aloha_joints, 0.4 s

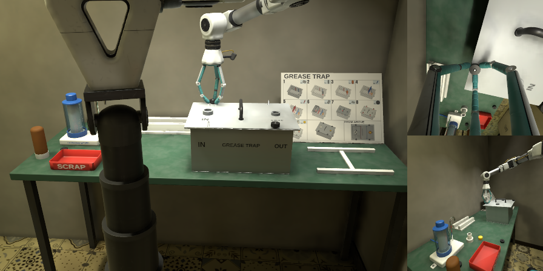R joints 88 63 -109 90 -91 70 58, 506 -358 196, 0 0 -100, -86 52 0, 24, tips 0 -19 199, 16 9 199, -16 9 199. Torso joints 480. Base. Camera -801 -38 610, 90 -19 -39, -22 -98 -1
[1.544, 1.104, -1.898, 1.562, -1.585, 1.220, 1.007, 0.14, 0.000, -0.019, 0.199, 0.016, 0.009, 0.199, -0.016, 0.009, 0.199, 0.480, 0.000, 0.000, 0.000]

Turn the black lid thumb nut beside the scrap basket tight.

[1.545, 1.104, -1.898, 1.564, -1.586, 1.220, 1.010, 0.34, 0.000, 0.024, 0.178, -0.036, -0.021, 0.166, 0.036, -0.021, 0.165, 0.480, 0.000, 0.000, 0.000]
